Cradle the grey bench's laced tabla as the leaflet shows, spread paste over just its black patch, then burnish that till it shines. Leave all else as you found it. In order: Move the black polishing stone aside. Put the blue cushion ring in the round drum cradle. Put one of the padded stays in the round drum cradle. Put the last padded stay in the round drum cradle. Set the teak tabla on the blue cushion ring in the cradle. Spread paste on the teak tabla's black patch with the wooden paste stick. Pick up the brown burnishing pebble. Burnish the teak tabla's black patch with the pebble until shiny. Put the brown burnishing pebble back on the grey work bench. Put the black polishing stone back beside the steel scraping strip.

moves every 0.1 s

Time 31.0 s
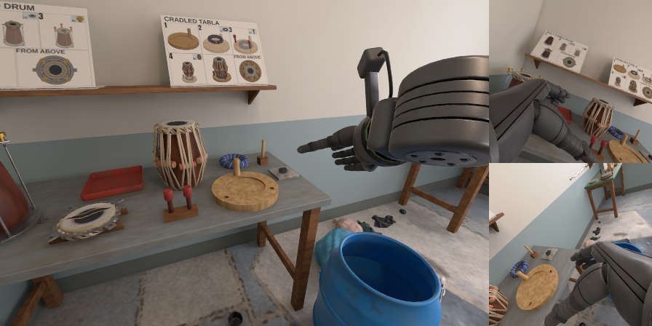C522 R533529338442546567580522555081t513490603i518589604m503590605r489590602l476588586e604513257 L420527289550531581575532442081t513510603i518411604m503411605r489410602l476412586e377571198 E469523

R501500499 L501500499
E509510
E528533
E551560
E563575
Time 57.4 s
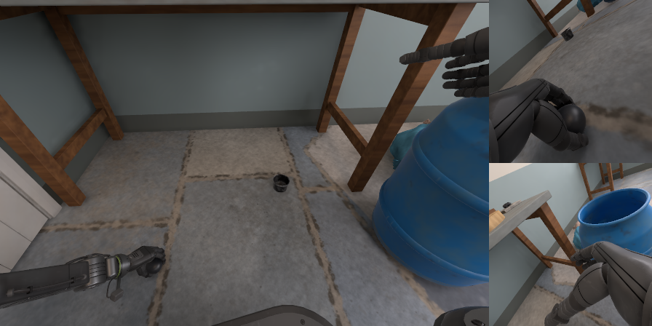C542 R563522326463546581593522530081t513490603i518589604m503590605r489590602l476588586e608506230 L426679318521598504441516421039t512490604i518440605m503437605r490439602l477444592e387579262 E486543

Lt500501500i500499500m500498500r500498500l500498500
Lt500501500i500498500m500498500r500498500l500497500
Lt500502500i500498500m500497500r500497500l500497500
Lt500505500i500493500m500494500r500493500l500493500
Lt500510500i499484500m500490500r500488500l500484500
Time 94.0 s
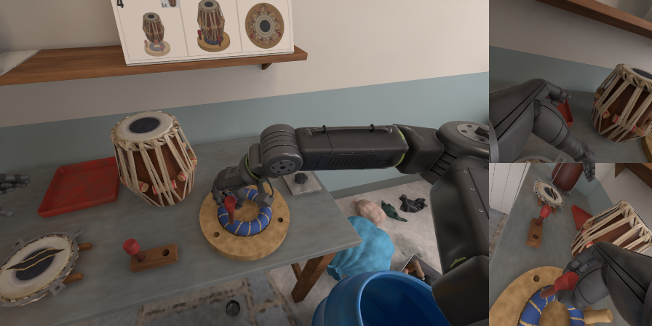C542 R493599325500600500403499526022t513519604i518554606m504554605r490548602l476549592e590554314 L381583318575557534541500409081t512511603i518413605m503411606r489410602l477412586e375574210 E486543

R566499521500489499500
R565500521500489499500
R561504519500489500500
R552509517500490500500
R535516511
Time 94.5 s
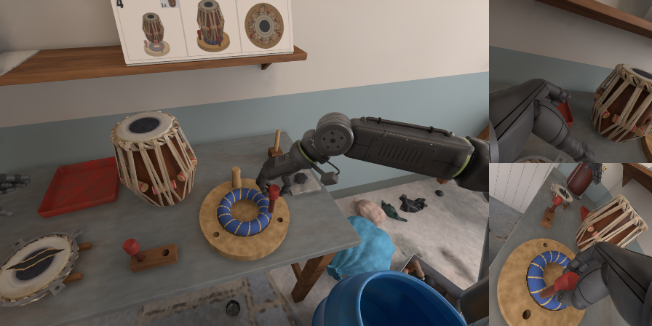C542 R519600334499600500400499510022t513519604i518554606m504554605r490548602l476549592e608555299 L381583318575557534541500409081t512511603i518413605m503411606r489410602l477412586e375574210 E486543

R518519505
R506515501
hold
R501502499
hold
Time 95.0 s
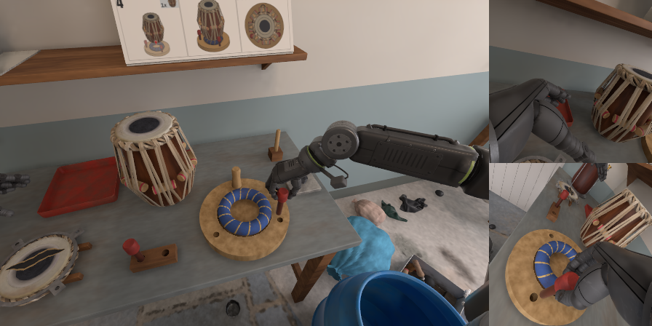C542 R523605336500600500400500508022t513519604i518554606m504554605r490548602l476549592e609557297 L381583318575557534541500409081t512511603i518413605m503411606r489410602l477412586e375574210 E486543

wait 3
R501501498
R502502496501500499500
R502504495
R503504494502500498500
R502504495
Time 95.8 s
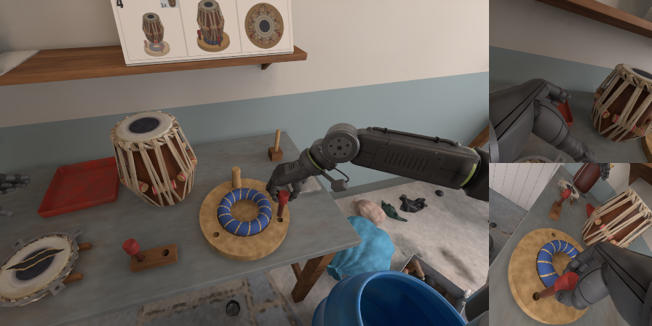C542 R523606335501600501400501508022t513519604i518554606m504554605r490548602l476549592e610557296 L381583318575557534541500409081t512511603i518413605m503411606r489410602l477412586e375574210 E486543

R502504495
R501505496
R501506498
R501506499
R501506499
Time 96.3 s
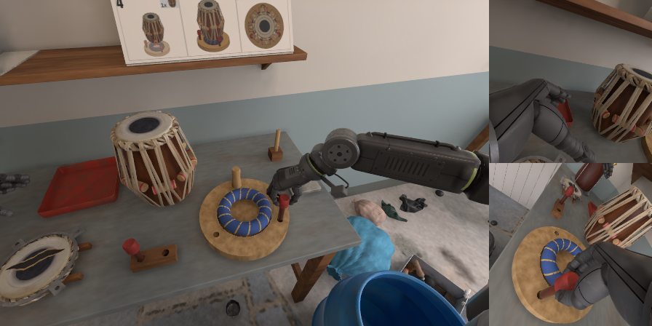C542 R524609333502600502400502508022t513519604i518554606m504554605r490548602l476549592e610558296 L381583318575557534541500409081t512511603i518413605m503411606r489410602l477412586e375574210 E486543

R501506499
R501506499
R501506499
R500506499
R500507499
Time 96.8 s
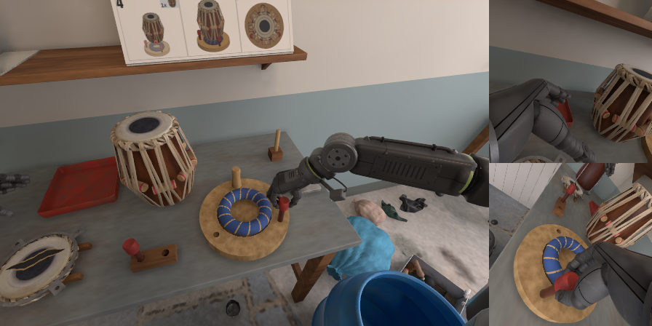C542 R524612333502600502400502508022t513519604i518554606m504554605r490548602l476549592e610559296 L381583318575557534541500409081t512511603i518413605m503411606r489410602l477412586e375574210 E486543

R500507499
R501506499501500499500
R501506499
R501506499
R500506499
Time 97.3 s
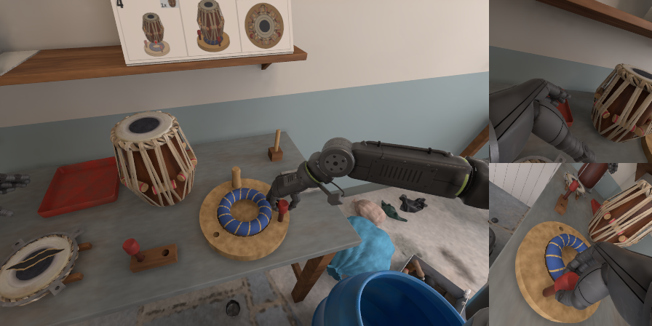C542 R524615333503600503400502508022t513519604i518554606m504554605r490548602l476549592e610559296 L381583318575557534541500409081t512511603i518413605m503411606r489410602l477412586e375574210 E486543

R501506500
R501505500
R501504499
hold
hold
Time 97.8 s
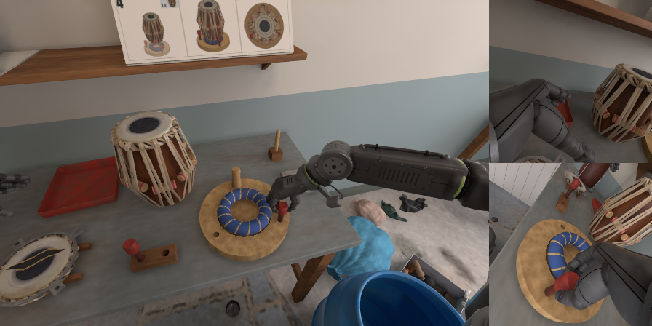C542 R524617333503600503400502508022t513519604i518553606m504554605r490548602l476549592e610560296 L381583318575557534541500409081t512511603i518413605m503411606r489410602l477412586e375574210 E486543

hold
Rt501510498i499494499m500498500
Rt500503500i500498500m500499500
Rt500499500i500501500m500501500r500501500l500501500
Rt500498500r500502500l500502500
Rt500498500i500502500m500502500r500503500l500503500
Rt500498500i500503500m500503500r500503500l500503500
Rt500495500i500507500m500506500r500507500l500507500
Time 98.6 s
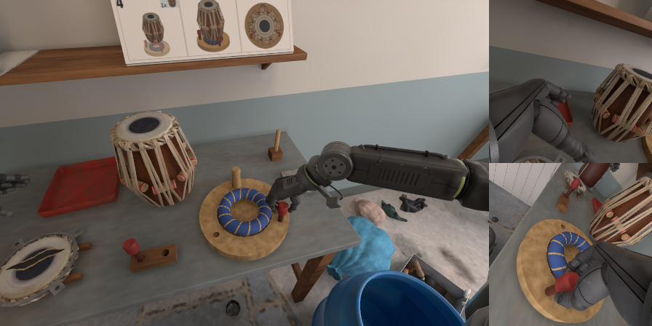C542 R524617333503600503400502508027t513516605i518556606m504557605r490550602l476552592e610560296 L381583318575557534541500409081t512511603i518413605m503411606r489410602l477412586e375574210 E486543

Rt500491500i500513500m500511500r500513500l500513501
Ri499512500m500511500r500518500l500517500
Rt500496500l500512500
Ri499503499m500504500l501508499
hold
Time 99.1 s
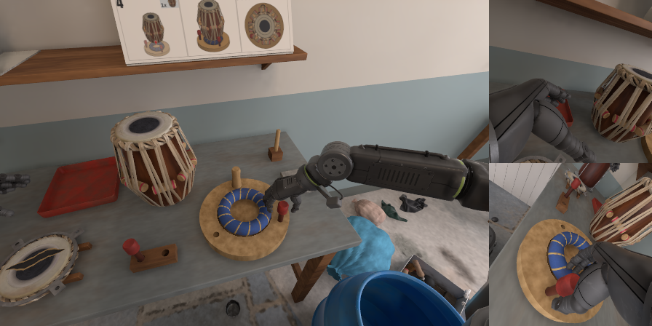C542 R524617333503600503400502508048t513509605i518569606m504569605r490569602l476570592e610560296 L381583318575557534541500409081t512511603i518413605m503411606r489410602l477412586e375574210 E486543

R500498500
R500490500
R499481499
R490471496
R478467492500500501500
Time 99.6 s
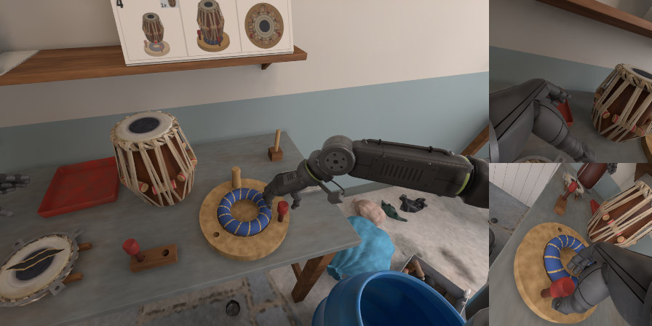C542 R523612333503600503400502508048t513509605i517569605m503569605r490570602l477571592e610559296 L381583318575557534541500409081t512511603i518413605m503411606r489410602l477412586e375574210 E486543

R461473488499500501500
R448484484e469496533
R440493482499501501500
R438496481
R437496480
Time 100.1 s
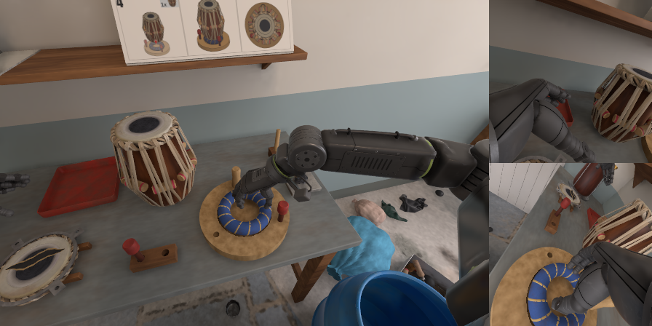C542 R505605328502600502400502508048t513509605i517569605m503569605r490570602l477571592e597557309 L381583318575557534541500409081t512511603i518413605m503411606r489410602l477412586e375574210 E486543

R437496480
R437496480500501501500
R437496481e440500527
R437496481499501502500e439499522
R438496481
